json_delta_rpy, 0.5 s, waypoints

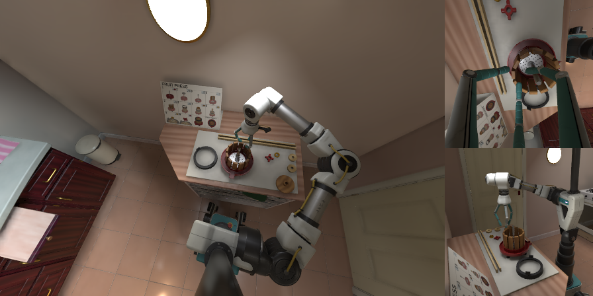R 522 1 217, 3 1 -100, -84 54 -2, 39, tips 0 -30 199, 21 12 199, -20 12 198. Base. Camera 104 10 946, 43 13 -90, 28 -96 0

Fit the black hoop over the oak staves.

{"arm": {"position": {"x": -38.9, "y": 114.4, "z": 13.3}, "rotation": {"roll": -0.1, "pitch": 0.7, "yaw": 0.1}, "grip": 0.61, "thumb": {"thumb_x": 0.0, "thumb_y": -33.6, "thumb_z": 0.1}, "index": {"index_x": 32.4, "index_y": 18.3, "index_z": 0.5}, "middle": {"middle_x": -32.9, "middle_y": 18.1, "middle_z": 0.9}}, "base": {"forward": 0.0, "left": -0.1, "turn_left": 0.0}}
